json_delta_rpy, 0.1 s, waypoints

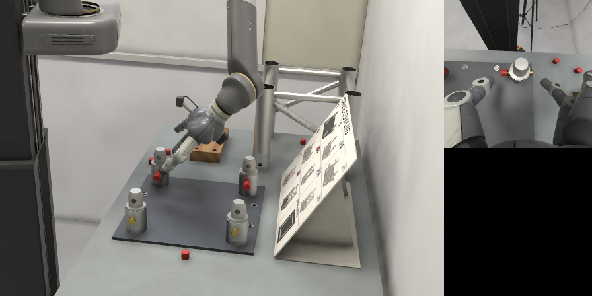R 298 16 93, -61 19 -77, 28 96 2, 97, tips 0 -61 176, 30 124 157, 0 59 179, -30 124 157. Base. Camera 238 -1446 775, 12 91 -41, 99 -11 4

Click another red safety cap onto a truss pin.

{"arm": {"position": {"x": -6.4, "y": 2.2, "z": -6.5}, "rotation": {"roll": 0.4, "pitch": 0.1, "yaw": -1.0}, "grip": 0.64, "thumb": {"thumb_x": 0.0, "thumb_y": -0.3, "thumb_z": 0.0}, "index": {"index_x": 0.0, "index_y": -0.3, "index_z": 0.3}, "middle": {"middle_x": 0.0, "middle_y": 0.3, "middle_z": 0.0}, "ring": {"ring_x": 0.0, "ring_y": -0.3, "ring_z": 0.4}}, "base": {"forward": 0.7, "left": 0.0, "turn_left": 0.0}}
